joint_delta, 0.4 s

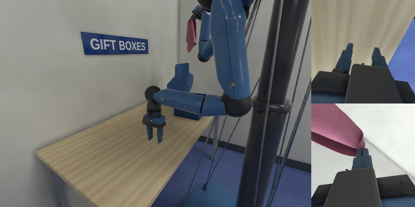R joints 44 51 138 2 -100 -140, 457 -566 779, 75 -67 -1, 52 57 64, 2. L joints 8 -21 118 0 -97 -96, 305 248 91, 0 0 -100, -100 -4 0, 45. Torso joints 797. Base. Camera -65 743 471, 56 -77 -31, -82 -57 -4

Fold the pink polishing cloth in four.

R414493496478557527503 B500500500
